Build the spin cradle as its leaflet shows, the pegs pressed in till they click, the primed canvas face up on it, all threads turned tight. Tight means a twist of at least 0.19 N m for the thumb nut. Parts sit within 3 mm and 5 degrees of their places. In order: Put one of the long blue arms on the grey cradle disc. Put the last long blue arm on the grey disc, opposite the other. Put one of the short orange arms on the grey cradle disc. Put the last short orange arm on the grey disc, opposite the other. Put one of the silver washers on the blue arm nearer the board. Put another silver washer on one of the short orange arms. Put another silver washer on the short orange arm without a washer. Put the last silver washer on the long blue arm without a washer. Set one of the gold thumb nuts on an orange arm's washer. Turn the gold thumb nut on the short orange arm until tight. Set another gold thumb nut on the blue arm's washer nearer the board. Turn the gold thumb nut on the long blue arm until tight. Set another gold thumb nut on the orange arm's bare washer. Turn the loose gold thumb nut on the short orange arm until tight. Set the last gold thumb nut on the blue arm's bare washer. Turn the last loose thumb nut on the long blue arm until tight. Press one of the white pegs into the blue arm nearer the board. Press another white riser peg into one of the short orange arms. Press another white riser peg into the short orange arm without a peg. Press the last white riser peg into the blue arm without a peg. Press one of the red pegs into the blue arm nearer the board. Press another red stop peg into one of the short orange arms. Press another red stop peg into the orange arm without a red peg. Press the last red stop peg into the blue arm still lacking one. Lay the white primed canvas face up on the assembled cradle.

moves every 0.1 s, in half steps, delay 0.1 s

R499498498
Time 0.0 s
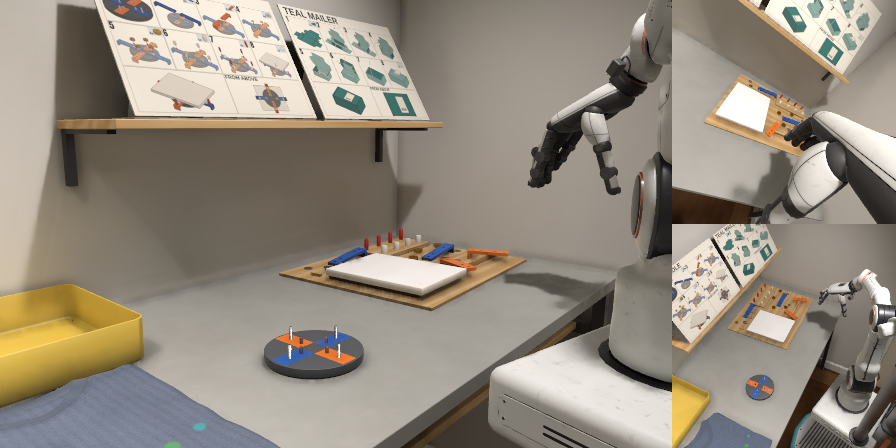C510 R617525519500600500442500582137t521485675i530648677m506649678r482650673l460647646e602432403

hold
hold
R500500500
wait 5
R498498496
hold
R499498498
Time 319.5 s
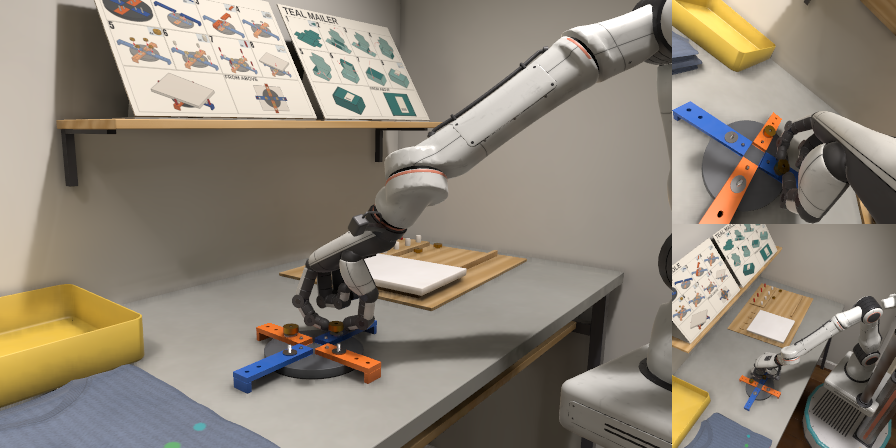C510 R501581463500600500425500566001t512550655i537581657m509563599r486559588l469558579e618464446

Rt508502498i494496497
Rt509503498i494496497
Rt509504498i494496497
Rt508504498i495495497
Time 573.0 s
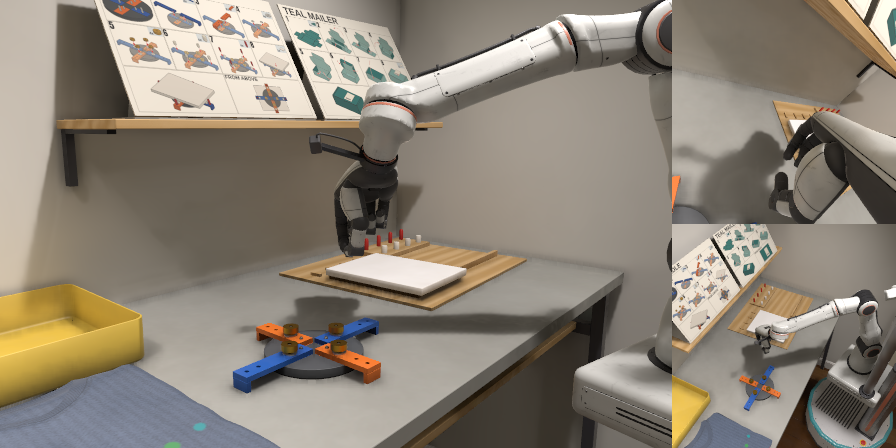C510 R508557504493600497480501598012t525543654i525591656m509562606r486557594l470555585e624466462

R535490619501494506500
R535494620501494506500
R535496620501494506500
R537500620501494506500
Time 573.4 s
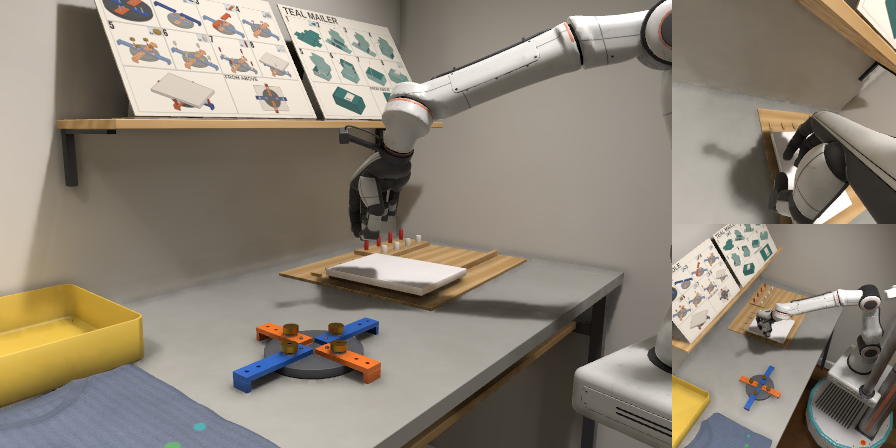C510 R516555530489599496475501597012t525543654i525591657m509562606r486557594l470555585e630464467

R535502619501494506500
R535506620501494506500
R535510620501494506500
R535516619501494506500
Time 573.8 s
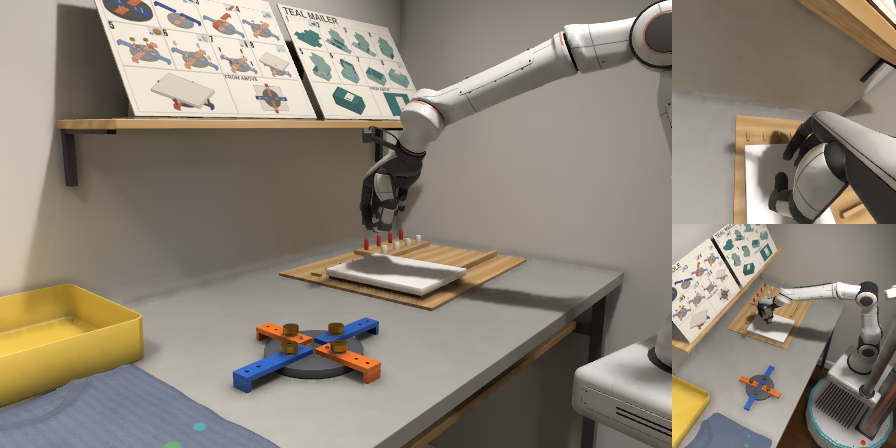C510 R523557556485599494469501595012t525543654i525590657m509562606r486557594l470555585e630465474

R535518619501494506500
R535520619501494506500
R535522619501494506500
R535524619501494506500
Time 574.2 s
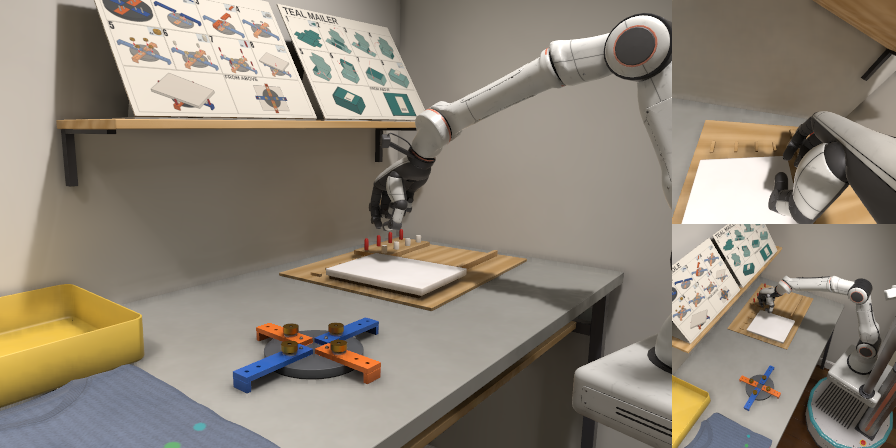C510 R530562582482598492464501593012t525543654i525590657m509562606r486557594l470555585e626469486

R533526620499494507500
R532526618499494507500
R532528613501494506500
R523538589501494506500
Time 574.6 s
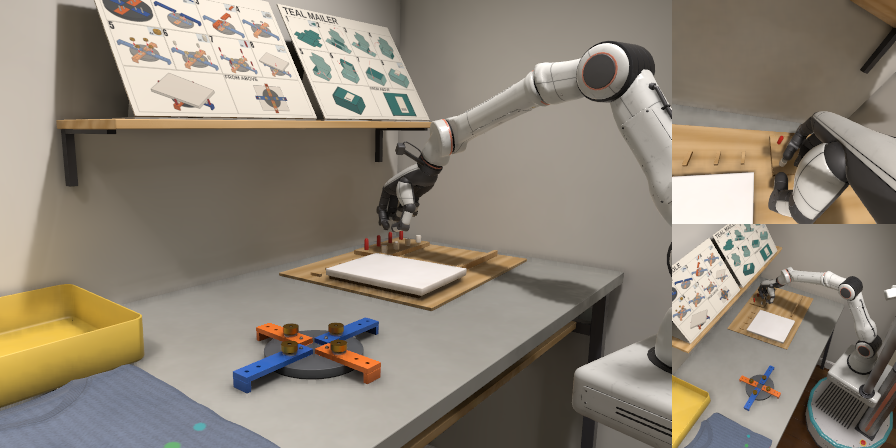C510 R537567605479597489460502591012t525543654i525590657m509562606r486557594l470555585e624476498

R512550563
R502548532502500504500
R497534508
R496516495
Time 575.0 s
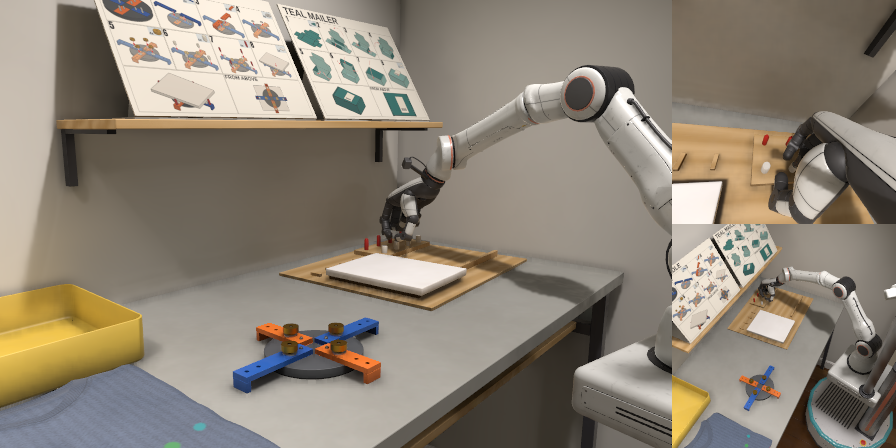C510 R539576617477597488457501590012t525543654i525590657m509562606r486557594l470555585e622484510

hold
R499500498
hold
hold
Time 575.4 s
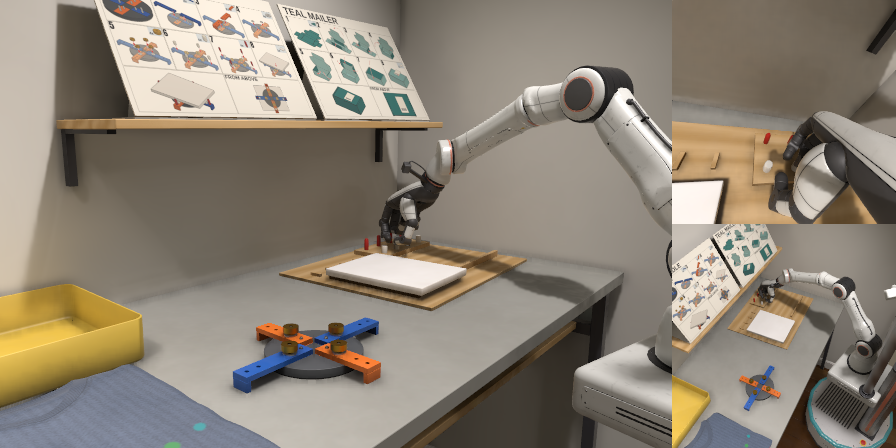C510 R539578616476597489458500591012t525543654i525590657m509562606r486557594l470555585e622485510

hold
R501498497
hold
R501498497
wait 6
R492500493500498500500
R483504488
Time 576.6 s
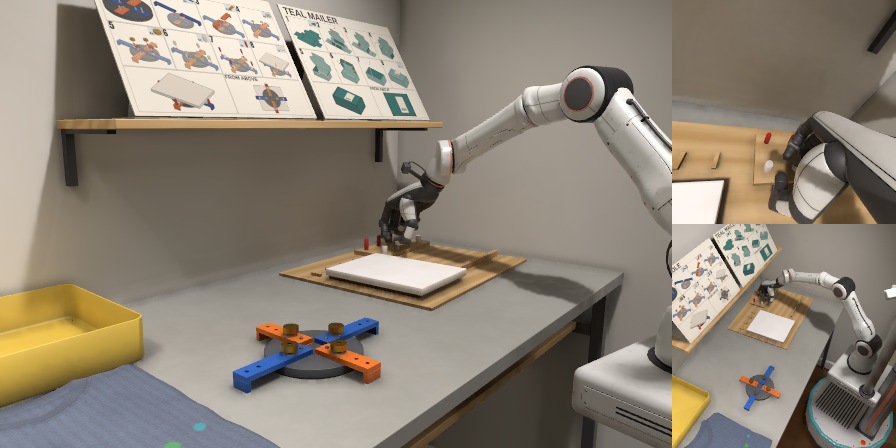C510 R538578616477597489457500590012t525543654i525590657m509562606r486557594l470555585e621485510

R477508484
R478512486
R484516490
R493518495
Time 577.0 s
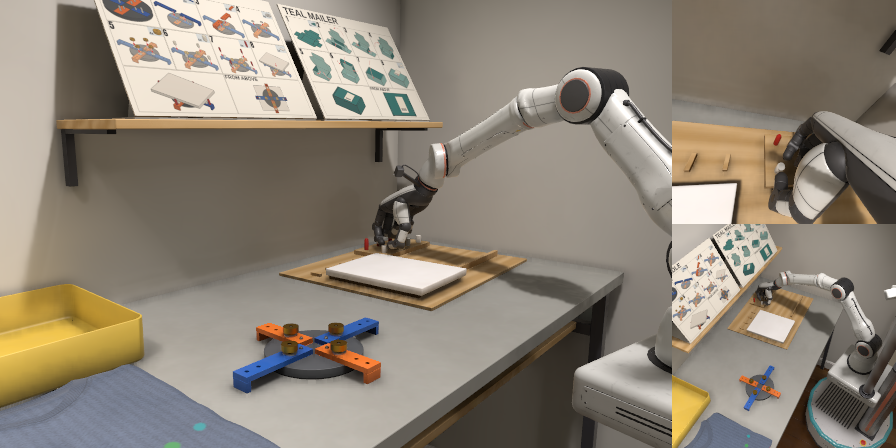C510 R533581613477597489457500590012t525543654i525590657m509562606r486557594l470555585e620485510

hold
R502500499
hold
Rt500503500i500497499
Rt500505500i500495499
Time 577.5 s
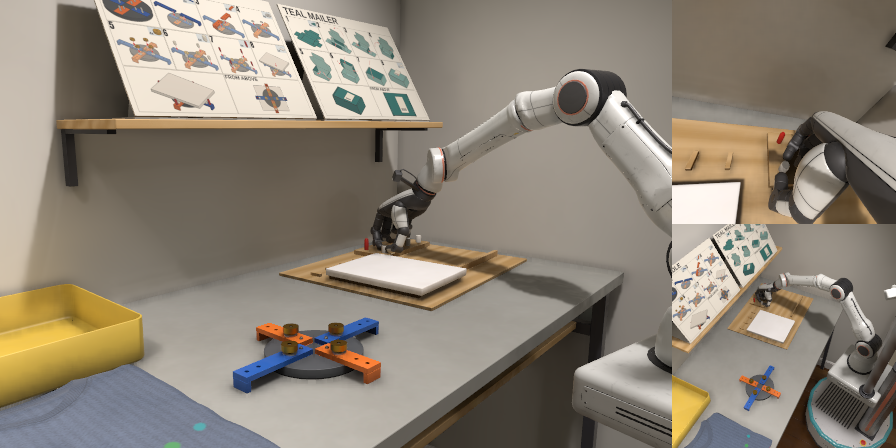C510 R533583613477597489457500590012t525543654i525590657m509562606r486557594l470555585e619486510

Ri501495500
Rt500503500i501495500
Rt500502500i501495500
Rt500502500i500495500
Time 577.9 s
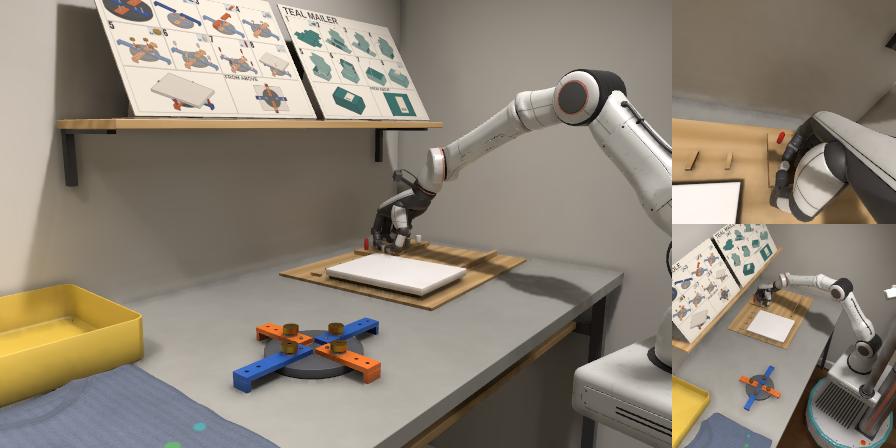C510 R533583613477597489457500590004t525548654i526584657m509562606r486557594l470555585e619486510

Rt500498500i499500500
Rt501508496i501492495m500500497r500500498l500500498
Rt502518491i503483490m500499495r500500496l501500496
Rt503525487i505478486r500500496
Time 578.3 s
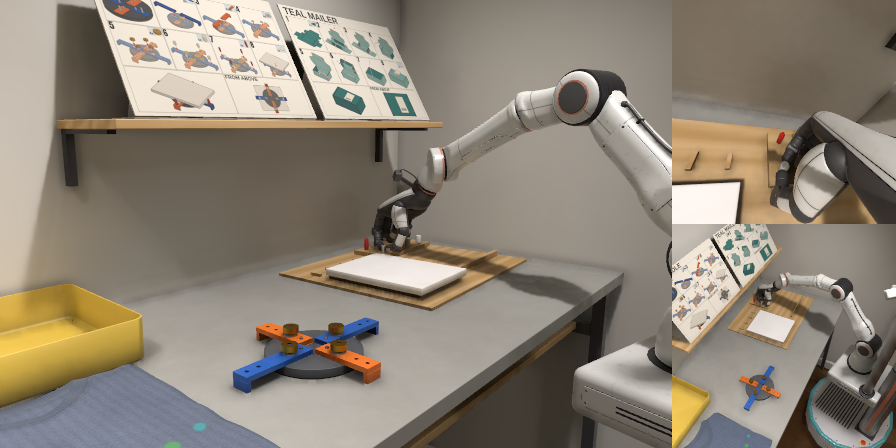C510 R533583613477597489457500590001t525549653i526581655m509562604r486557593l470555584e619486510

Rt503523488m500500495r500500496l501501496
Rt503524488i505477487m500500495r500500496l501501496
Rm500500495r500500496
Rm500500496r500501496l500501497
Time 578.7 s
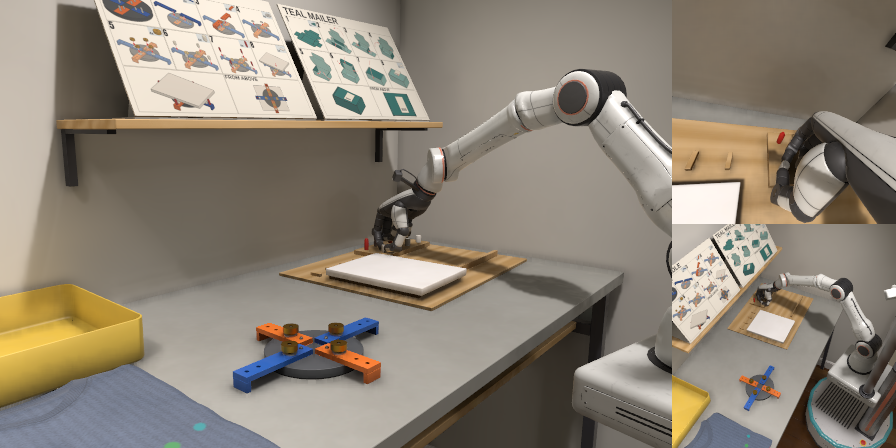C510 R533583613477597489457500590000t525550653i526581656m509561598r486557588l470556579e619486510

Ri505477486m500500496r500501496l500501497
R502496499m500500496r500501496l500501497
R501484497m500501496r499501496l500501497
R500468496
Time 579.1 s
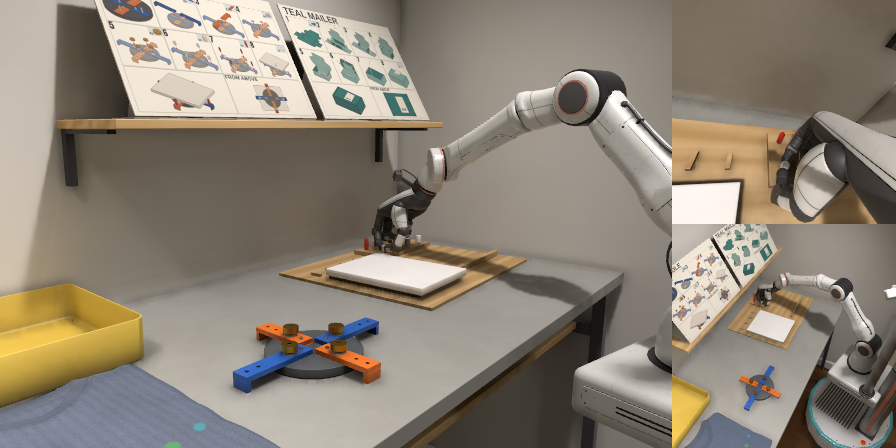C510 R533582613477597489457500590000t525550654i526581656m509561592r486558582l470558575e619486510

R499446483m500502498r499502498l500501498
R496436464500498500500
R491438431
R486454402499496498500r500502499
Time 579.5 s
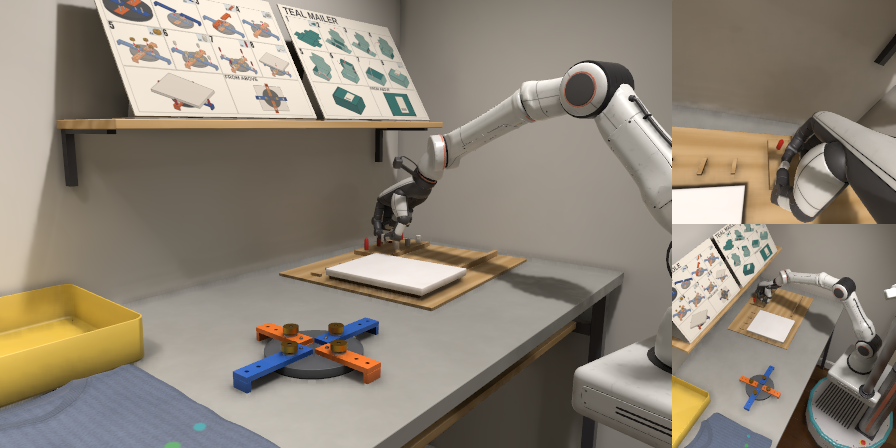C510 R532571607476597489456499590001t525550654i526581656m509563589r486559580l469559572e622479502

R484466388499494498500
R484474383
R484476379497496499500
R482478380497494499500
